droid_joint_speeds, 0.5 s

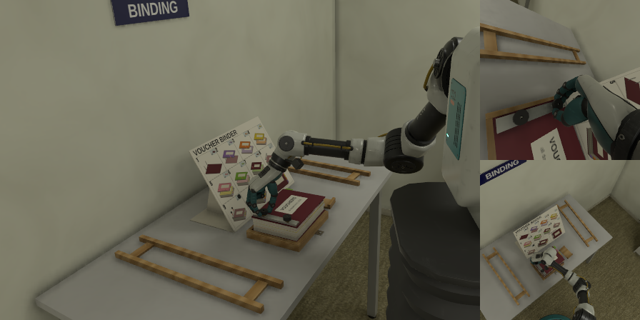R joints 11 40 85 58 -65 -32, 473 -436 95, -1 0 -100, 90 43 -1, 17, tips 15 32 124, 24 64 125, 6 64 125, -10 40 63, -21 39 57. Torso joints 434. Base. Camera 235 659 696, 25 -90 -36, -97 -23 -9

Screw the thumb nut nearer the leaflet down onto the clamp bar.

[-0.11, -0.45, 0.22, -1.61, -0.11, 1.98, 0.98, -0.001, -0.016, 0.006, 0.000, 0.008, 0.004, -0.001, 0.008, 0.003, 0.000, 0.001, -0.010, 0.000, 0.002, -0.008, 0.000, 0.000, 0.000, 0.000]
